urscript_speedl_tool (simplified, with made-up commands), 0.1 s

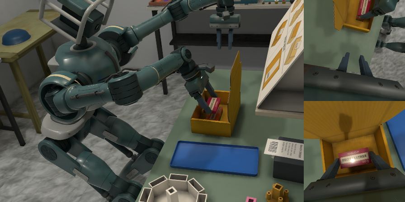R 120 720 1074, 45 88 -17, -35 0 -94, 89. L 208 591 1270, -7 98 -18, -93 0 36, 30. Base. Camera 1529, -7 53 84, 99 14 0

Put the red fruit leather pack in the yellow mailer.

right: speedl(in_tool([-0.039, -0.008, 0.091, 0.00, 0.00, 0.00]), a=5)
right: rq_move(55)
left: speedl(in_tool([0.000, 0.000, 0.000, 0.00, 0.00, 0.00]), a=5)
left: rq_move(185)
set_base([0.000, 0.000, 0.00])
